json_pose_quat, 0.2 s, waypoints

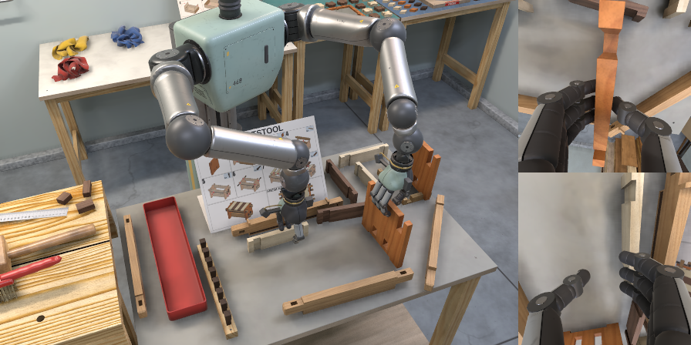R 465 -146 950, -7 6 -100, -92 39 9, 38, tips 0 -29 145, 23 27 147, 0 27 147, -23 27 146. L 631 81 1019, -2 -8 -100, 34 94 -8, 12, tips 0 15 144, 23 -15 146, 0 -14 146, -23 -14 146. Base. Camera 1126 -832 1995, -58 49 -65, 67 74 -3
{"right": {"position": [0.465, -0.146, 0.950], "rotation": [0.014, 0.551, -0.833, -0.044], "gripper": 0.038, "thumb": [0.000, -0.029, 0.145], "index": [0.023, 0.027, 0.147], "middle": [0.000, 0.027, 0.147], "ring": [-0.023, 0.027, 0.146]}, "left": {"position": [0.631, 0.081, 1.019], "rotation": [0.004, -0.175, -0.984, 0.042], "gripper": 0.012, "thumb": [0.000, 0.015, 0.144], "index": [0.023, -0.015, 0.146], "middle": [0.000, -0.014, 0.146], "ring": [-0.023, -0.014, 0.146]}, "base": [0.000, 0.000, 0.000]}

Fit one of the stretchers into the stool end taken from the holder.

{"right": {"position": [0.526, -0.142, 0.962], "rotation": [-0.010, 0.549, -0.834, -0.051], "gripper": 0.043, "thumb": [0.000, -0.032, 0.145], "index": [0.023, 0.030, 0.147], "middle": [0.000, 0.030, 0.147], "ring": [-0.023, 0.030, 0.146]}, "left": {"position": [0.631, 0.081, 1.014], "rotation": [0.005, -0.175, -0.984, 0.043], "gripper": 0.000, "thumb": [0.000, -0.009, 0.132], "index": [0.023, -0.001, 0.141], "middle": [0.000, 0.000, 0.140], "ring": [-0.023, 0.001, 0.139]}, "base": [0.001, 0.000, 0.000]}
